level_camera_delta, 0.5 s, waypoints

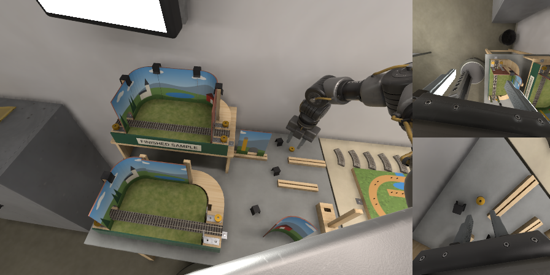R 381 693 511, -1 100 -1, 74 0 -67, 38. L -456 270 100, 0 100 0, 36 0 93, 110. Base. Head -14 52. Camera 768, 0 79 62, 100 0 0

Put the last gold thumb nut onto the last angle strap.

R516544512501502500500 L499500500 B500500500
